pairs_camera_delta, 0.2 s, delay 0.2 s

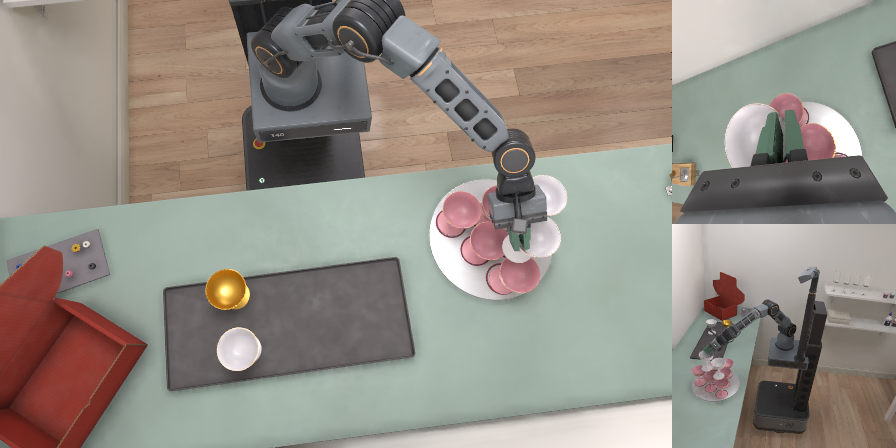R 361 33 943, 24 85 46, -97 18 18, 8. Base. Camera 1165, 0 -26 -96

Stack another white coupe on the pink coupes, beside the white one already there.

position x=+0 y=+3 z=+17 rotation rx=+0.5 ry=+0.0 rz=-0.1 grip=+12 | base forward=+0 left=+0 turn_left=+0.0
